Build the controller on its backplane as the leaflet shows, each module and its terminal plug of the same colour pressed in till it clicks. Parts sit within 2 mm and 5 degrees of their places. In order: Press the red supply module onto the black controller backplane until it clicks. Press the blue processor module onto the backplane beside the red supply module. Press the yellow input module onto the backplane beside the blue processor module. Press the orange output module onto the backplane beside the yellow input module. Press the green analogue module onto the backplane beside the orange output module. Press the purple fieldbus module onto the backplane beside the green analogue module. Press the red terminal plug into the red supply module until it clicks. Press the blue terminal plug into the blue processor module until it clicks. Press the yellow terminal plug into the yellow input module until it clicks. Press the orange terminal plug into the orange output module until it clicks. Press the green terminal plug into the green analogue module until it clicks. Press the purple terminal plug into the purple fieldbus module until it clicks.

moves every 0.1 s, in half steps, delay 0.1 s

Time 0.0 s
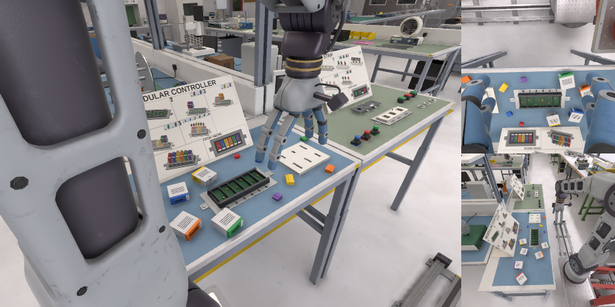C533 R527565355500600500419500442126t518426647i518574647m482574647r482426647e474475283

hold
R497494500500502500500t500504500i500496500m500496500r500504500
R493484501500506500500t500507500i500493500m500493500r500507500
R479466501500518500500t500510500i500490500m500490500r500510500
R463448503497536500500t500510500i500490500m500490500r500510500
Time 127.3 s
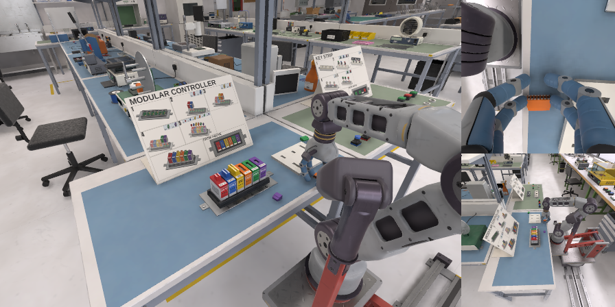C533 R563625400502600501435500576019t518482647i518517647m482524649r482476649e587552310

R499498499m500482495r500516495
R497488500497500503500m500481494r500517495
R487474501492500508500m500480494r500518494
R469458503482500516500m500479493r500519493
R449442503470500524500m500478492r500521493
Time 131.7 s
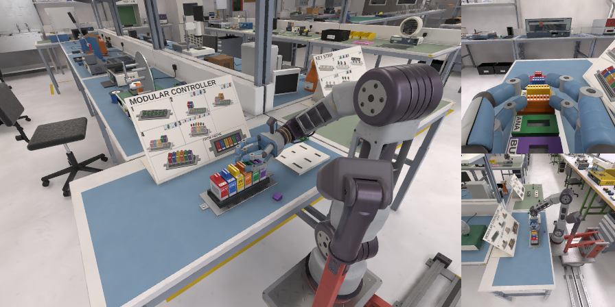C533 R503602397420513442441500581026t518479647i518520647m482523647r482476647e574540359

R497504497t500489500i500512500m500476487r500525487
Rt500489500i500512500m500481489r500520489
R499502499t500489500i500512500m500487493r500515492
Rt500492500m500489494r500512494
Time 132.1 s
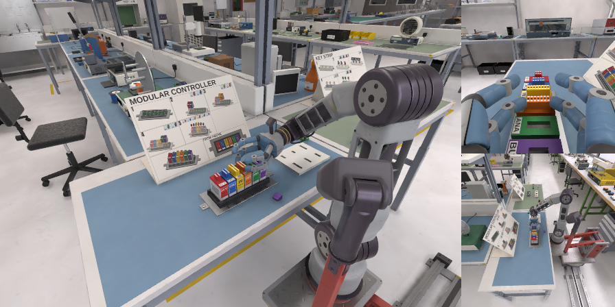C533 R503602396420513442441500581057t518464647i518536647m482524644r482476644e574540359

R500500500m500492496r500509496
R500500500m500495498r500506498
Rm500497500r500504499
R500498500m500500501r500501500
Rm500503501r500498501
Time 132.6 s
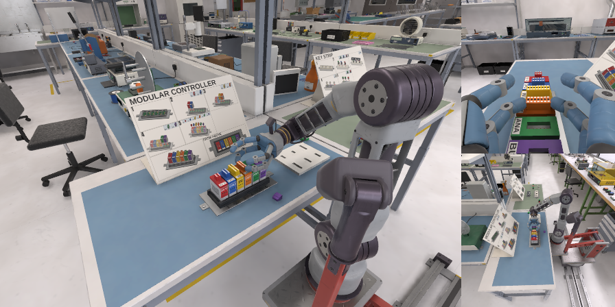C533 R503602396420513442441500581062t518461647i518539647m482525644r482475643e574540359

Rm500505502r500496502
Rm500507502r500493502
Rm500510502r500490502
Rm500510501r500490501
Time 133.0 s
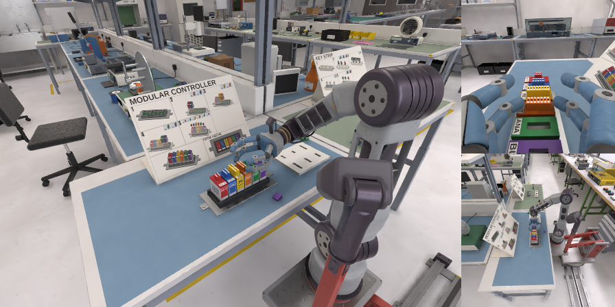C533 R503602396420513442441500581062t518461647i518539647m482534646r482467646e574540359

Rt500502500i500498500m500498501r500501501
R503492503499500496500t500505500i500495500m500495500
R506480508497500492500m500495500r500505500
R516466521494500480500t500505500i500495500m500497500
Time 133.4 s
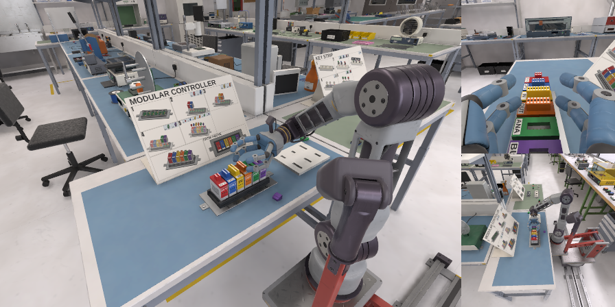C533 R503600397420515442441503581055t518465647i518536647m482531646r482469647e574540358

R524456535492500469500t500505500i500495500m500499500r500501500
R540450554487504451500t500508499i500488498m500488498r500512498
R551454571484510436500t500501500i500499500m500499500r500501500
R565466588482518425500t501500500i500500501m500502500
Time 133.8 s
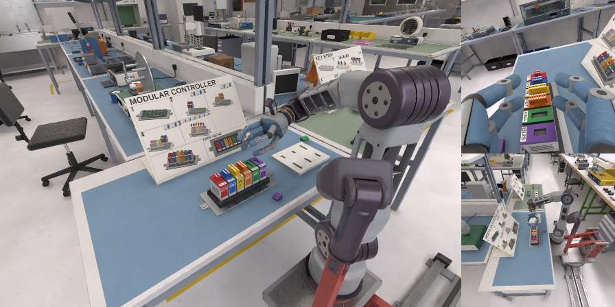C533 R511591407427535442449527581040t518471646i518527646m482525646r482475646e574540357

R575480598483526418500t500498500i500503501
R581490603487534417500
R583494603491540421500
R583498603496546425500r500499500
